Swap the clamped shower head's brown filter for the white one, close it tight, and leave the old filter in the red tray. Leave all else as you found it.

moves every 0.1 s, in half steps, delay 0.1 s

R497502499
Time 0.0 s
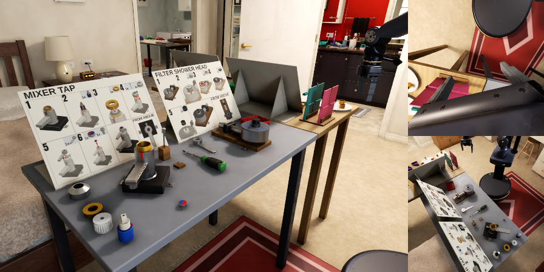C524 R663577525501600500480500402110e686474457

B503502500
B509505501
B518510502
B526514504
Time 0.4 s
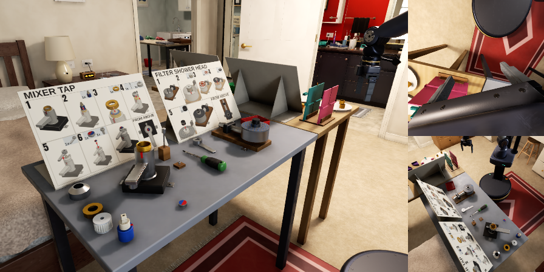C524 R660577524500600500480500402110e684474457

B533518505
B539520506
B546523507
B551525508
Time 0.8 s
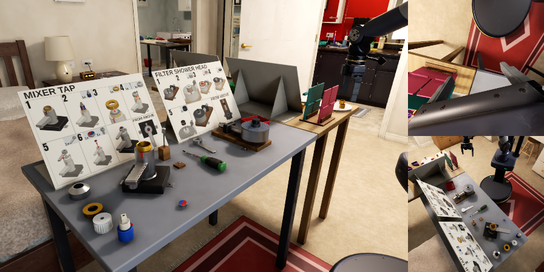C524 R641576518500600500482500402110e668474452

B556529508
B558530508
B560531509
B560531509
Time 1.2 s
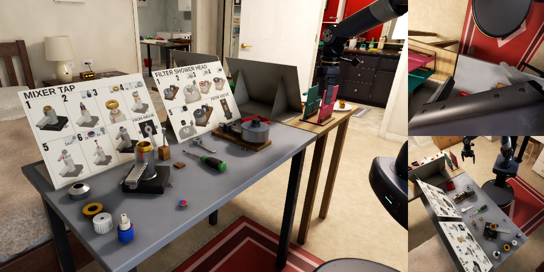C524 R608576508501600500484500401110e635474441

B560531509
B557530508
B554529508
B550526508
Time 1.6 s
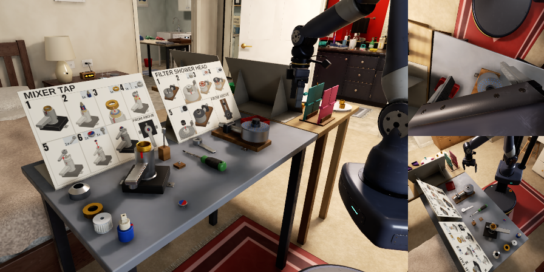C524 R582576499501600500487500401110e613474434

B546524507
B539520506
B531516504
B524512503
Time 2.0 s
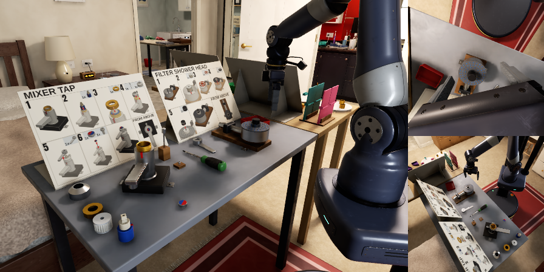C524 R559576490501600500489500401110e591474426

B516508502
B507504501
hold
hold
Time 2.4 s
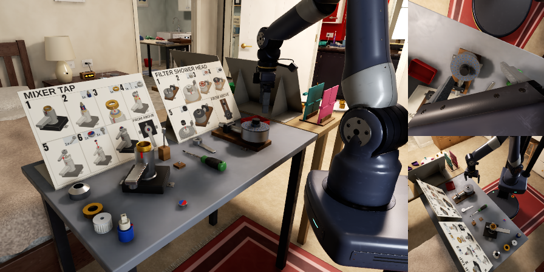C524 R553577488501600500489500401110e583474423

hold
hold
hold
hold
R501504502500520500460
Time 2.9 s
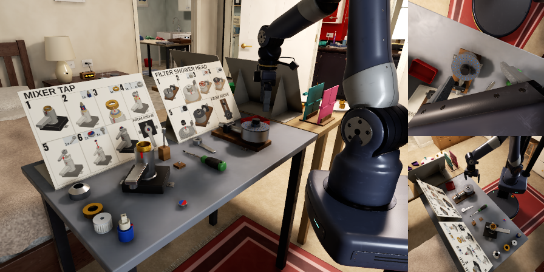C524 R554576488501600500489500401110e583474422

R500504504501546502460
R499512507501568502460
R497518508498586501460
R497520510498594501460
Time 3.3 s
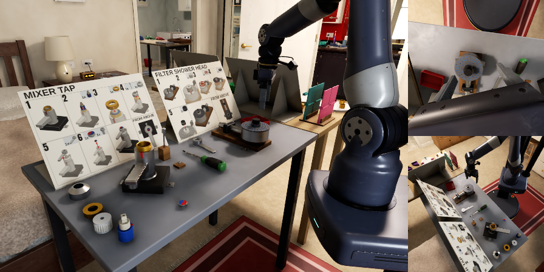C524 R553575489500600500459500409090e583474423

R497520510500598500463
R497518510500598500500
R497518510500598500500
R498518512500596500500
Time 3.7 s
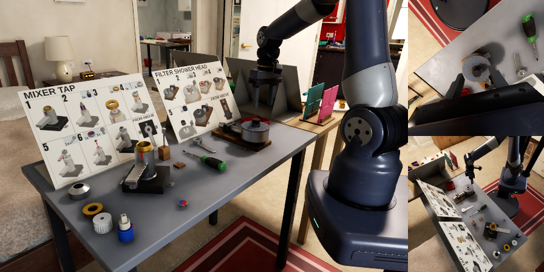C524 R553577491500600500409500460054e582475425

R497518510498596501500
R497518510498598501500
R497518510500596500500
R497518510500596500500
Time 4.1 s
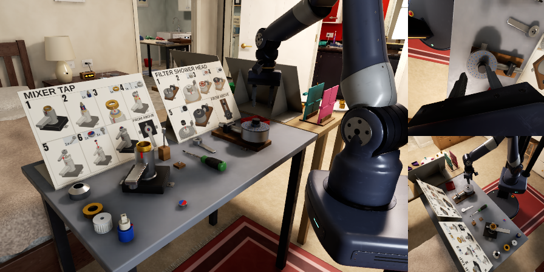C524 R552579493500600500405500532044e581476428

R497518510500596500500
R497518510500596500500
R497518510500596500500
R497518510498598501500
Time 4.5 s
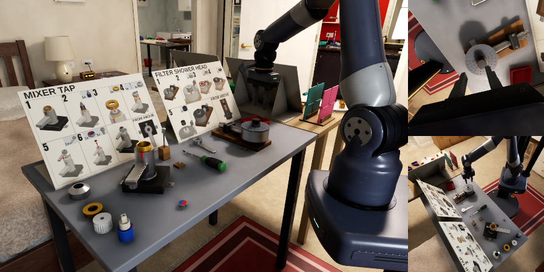C524 R551580496500600500451500587044e580477430

R497520510498596501500
R499518507500594500500
R499516507500590500500
R499516507500572500500
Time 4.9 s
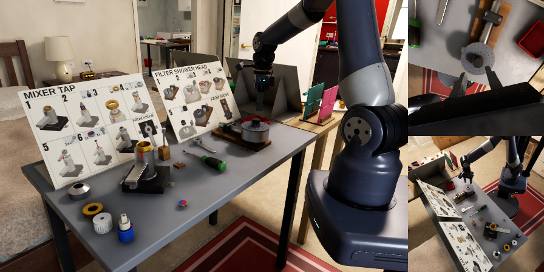C524 R551582498500600500522500598044e579478433

R498516505500548500500
R499514503500524500500
hold
hold
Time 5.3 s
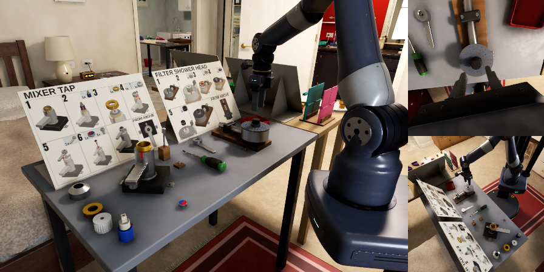C524 R550583499500600500558500581044e579479434

hold
hold
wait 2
R501514497
R501518497
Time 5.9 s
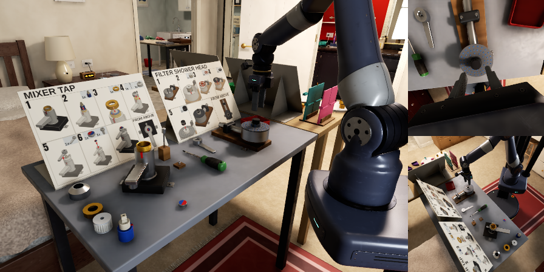C524 R551583499500600500558500581044e579479434

R499518498
R500516500
hold
hold
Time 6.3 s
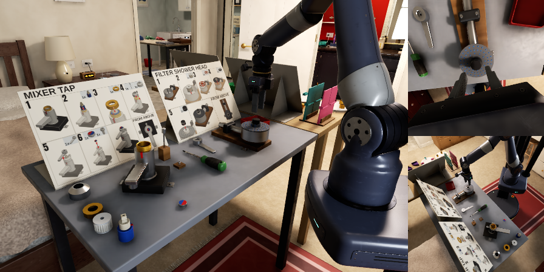C524 R551584499500600500558500582044e579479434

R498530501
R497548503
R499556503
R499552503
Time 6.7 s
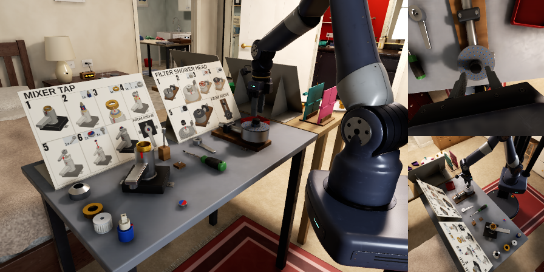C524 R550589500500600500558500582044e578481437

R500544500
R499536498
hold
R500514500
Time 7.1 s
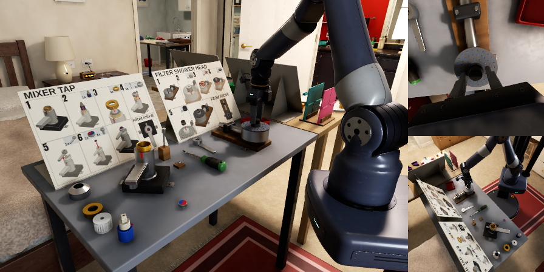C524 R550596500500600500558500582044e576483441

hold
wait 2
R501510497500500500476
hold
hold
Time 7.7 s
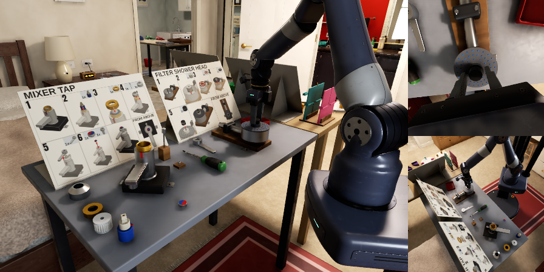C524 R550596500500600500558500582033e576483441

R500512500
hold
hold
R501512502502474499500
R501512502502428499500
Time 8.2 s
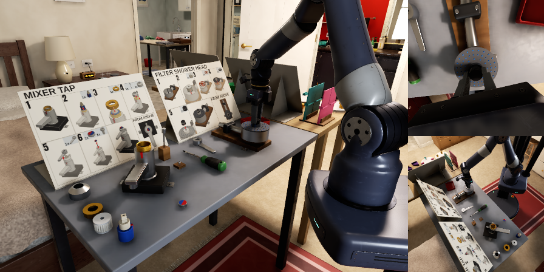C524 R550596499500600500558501582029e576483441

R502512499502396499500
R502512499502386499500
R503512501502384499500
R503512501502386499500
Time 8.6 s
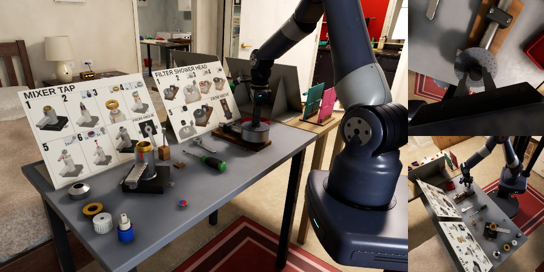C524 R550596499500600500483500599028e576483441

R503512501502386499500
R503512501503386501500
R503512501503386501500
R503512501503388501500
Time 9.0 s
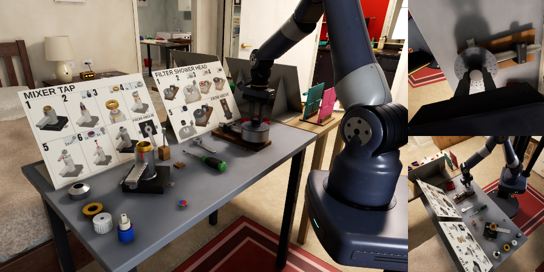C524 R550596499500600500420500560029e576483441

R503512501502386499500
R503512501502386499500
R501512502502384499500
R501512502502384499500
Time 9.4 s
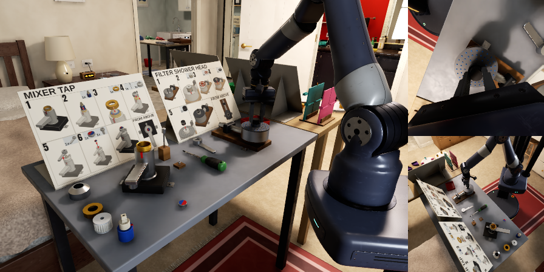C524 R550596499500600500405500468028e576483441

R501512502503386501500
R501512502503384501500
R503512501502384499500
R503512501502386499500
